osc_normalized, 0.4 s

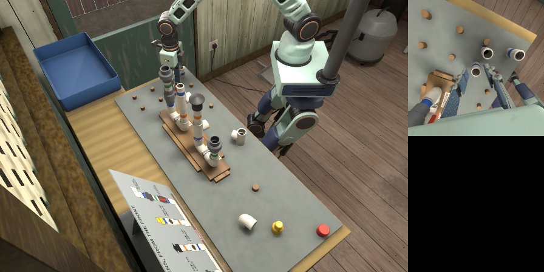R 524 50 77, 0 0 -100, -28 -96 0, 46. Base. Camera 362 1001 926, 3 -61 -79, -100 -3 -1

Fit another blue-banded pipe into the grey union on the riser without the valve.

[-0.001, -0.001, -0.015, 0.000, 0.000, -0.007, 0.33, 0.000, 0.000, 0.000]
